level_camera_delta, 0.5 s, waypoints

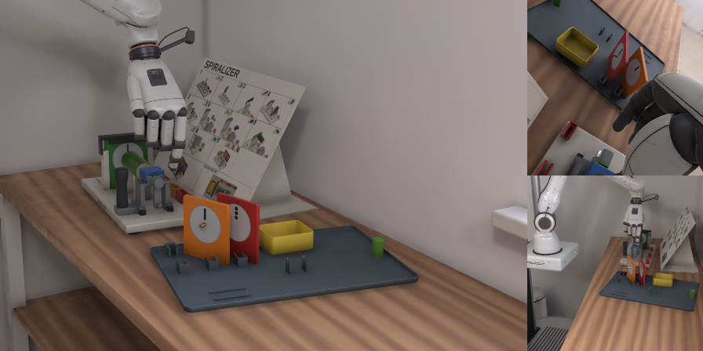R -197 469 1727, -6 97 22, 43 23 -88, 44, tips 21 21 177, 21 112 178, 9 62 105, -14 57 93, -30 56 84. Base. Camera 1450, 1 29 96, 100 -2 0

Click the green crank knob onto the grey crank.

R611502456501511477490t500507500i500492500m500501500r500500500l500500500 B500500500
